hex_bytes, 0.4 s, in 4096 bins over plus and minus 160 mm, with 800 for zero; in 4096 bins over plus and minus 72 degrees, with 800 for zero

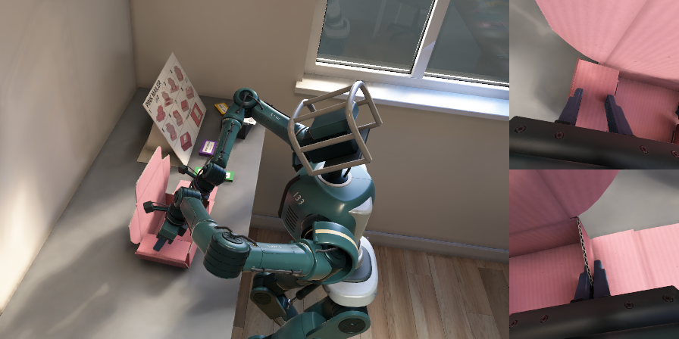R -151 1162 1172, -53 84 9, 18 0 98, 3. L -186 1091 949, -40 92 5, 17 2 99, 37. Base. Camera 2031, 6 64 77, 100 -9 0

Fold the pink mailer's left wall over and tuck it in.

800800800800800800FFF8027AD8137B67D47FF71B800800800
